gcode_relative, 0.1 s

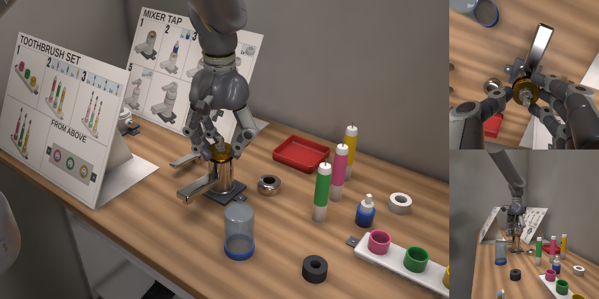R 573 -184 121, 0 0 -100, 2 100 0, 43, tips 0 -31 175, 30 20 176, 0 35 179, -30 19 176. Base. Camera -111 -482 616, 76 33 -56, 38 -93 -2

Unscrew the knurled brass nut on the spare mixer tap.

G91 G1 X0.7 Y0.3 Z0.1 A-0.1 B0.1 C11.3 S28.0
